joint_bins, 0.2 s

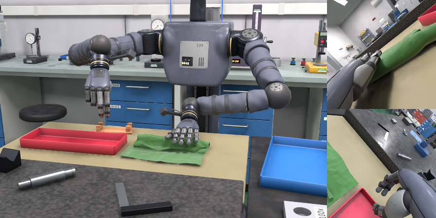R joints 82 39 -73 87 67 -68 26, 654 -163 931, 0 0 -100, 93 36 0, 23, tips 15 28 124, 24 65 125, 6 66 125, -10 41 66, -21 39 59. L joints 60 26 -98 111 -10 -93 100, 541 55 770, 50 7 -86, -85 -11 -51, 29, tips 55 -104 74, 27 -143 97, 5 -153 102, -18 -144 98, -40 -122 85. Torso joints 599. Base. Camera 1682 349 1238, -92 -29 -26, -29 96 -1

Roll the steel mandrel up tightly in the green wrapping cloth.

128 128 128 128 128 128 128 61 128 128 128 128 128 128 128 128 128 128 128 128 128 128 128 131 126 130 113 132 141 128 78 128 128 128 128 128 128 128 128 128 128 128 128 128 128 128 129 128 128 128
